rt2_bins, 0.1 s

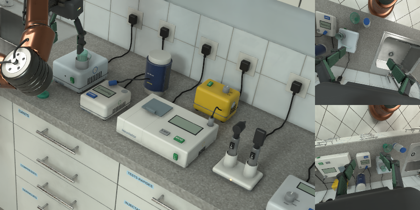R 414 -444 342, 16 9 -98, -15 99 6, 89. L 640 -109 381, 0 0 -100, 0 100 0, 138. Camera -728 -1484 1160, 72 42 -56, 57 -82 12

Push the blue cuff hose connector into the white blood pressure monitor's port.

0 142 127 116 128 113 146 162 128 128 128 128 128 128 0
